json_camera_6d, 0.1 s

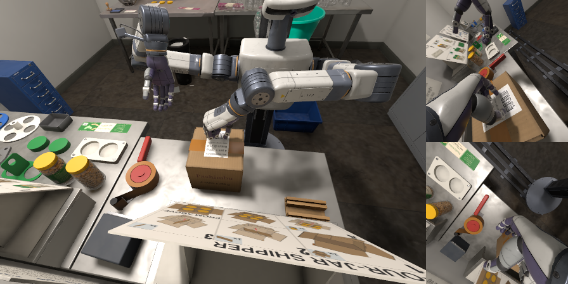R -191 -126 595, -10 98 -16, 6 17 98, 80, tips 15 -1 124, 21 94 125, 4 94 126, -13 95 122, -27 94 107. L 15 -22 628, 5 64 77, 99 6 -12, 21, tips 15 -21 125, 15 -73 125, 7 -43 74, -10 -40 66, -21 -39 59. Base. Camera 635, -5 -64 -76
{"right": {"position": [-0.191, -0.126, 0.595], "rotation": [-0.993, -0.087, 0.075, 0.060, 0.169, 0.984], "gripper": 0.080, "thumb": [0.015, -0.001, 0.124], "index": [0.021, 0.094, 0.125], "middle": [0.004, 0.094, 0.126], "ring": [-0.013, 0.095, 0.122], "little": [-0.027, 0.094, 0.107]}, "left": {"position": [0.015, -0.022, 0.628], "rotation": [0.118, -0.765, 0.633, 0.992, 0.058, -0.116], "gripper": 0.021, "thumb": [0.015, -0.021, 0.125], "index": [0.015, -0.073, 0.125], "middle": [0.007, -0.043, 0.074], "ring": [-0.010, -0.040, 0.066], "little": [-0.021, -0.039, 0.059]}, "base": [0.000, 0.000, 0.000]}

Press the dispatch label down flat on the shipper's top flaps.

{"right": {"position": [-0.207, -0.129, 0.589], "rotation": [-0.993, -0.096, 0.075, 0.057, 0.174, 0.983], "gripper": 0.080, "thumb": [0.015, -0.001, 0.124], "index": [0.021, 0.094, 0.125], "middle": [0.004, 0.095, 0.126], "ring": [-0.013, 0.094, 0.121], "little": [-0.027, 0.096, 0.107]}, "left": {"position": [0.018, -0.034, 0.645], "rotation": [0.119, -0.765, 0.633, 0.992, 0.059, -0.116], "gripper": 0.022, "thumb": [0.015, -0.021, 0.125], "index": [0.015, -0.072, 0.125], "middle": [0.007, -0.043, 0.074], "ring": [-0.010, -0.040, 0.066], "little": [-0.021, -0.039, 0.059]}, "base": [0.000, 0.000, 0.000]}
